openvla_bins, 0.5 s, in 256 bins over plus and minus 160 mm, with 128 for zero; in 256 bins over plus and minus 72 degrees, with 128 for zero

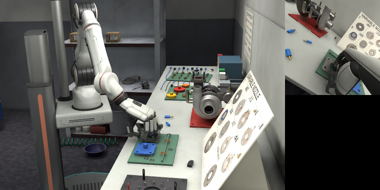R 11 185 1489, 9 95 29, 98 -3 -20, 19, tips 24 38 155, 24 95 156, 9 62 105, -14 57 94, -30 55 84. Base. Camera 1450, -3 -95 -30

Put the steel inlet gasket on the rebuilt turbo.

128 128 128 128 128 128 18 129 133 128 129 122 128 128 128 128 128 128 128 128 128 128 128 128 128
